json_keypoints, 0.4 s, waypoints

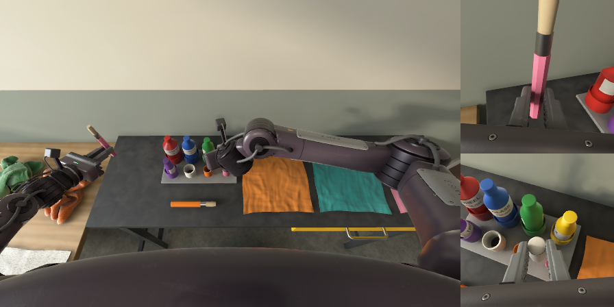R 481 42 1006, 56 26 -79, 42 -91 0, 22. L 504 423 994, 88 -32 -34, -34 -94 0, 15. Base. Head 0 57. Camera 124 3 1567, 54 0 -84, 0 -100 0
{"right": {"points": [413.7, 11.6, 1100.2, 472.2, 61.1, 1005.6, 489.5, 23.3, 1005.6]}, "left": {"points": [398.6, 461.3, 1035.4, 498.5, 406.2, 994.2, 510.4, 438.9, 994.1]}, "base": [0.0, 0.0, 0.000], "head": [0.000, 1.002]}

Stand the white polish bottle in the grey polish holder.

{"right": {"points": [414.8, 117.2, 1093.0, 470.0, 169.5, 998.4, 487.8, 138.2, 998.4]}, "left": {"points": [398.5, 461.1, 1035.4, 499.3, 408.6, 994.2, 509.3, 435.9, 994.1]}, "base": [0.0, -0.1, 0.000], "head": [0.001, 1.001]}
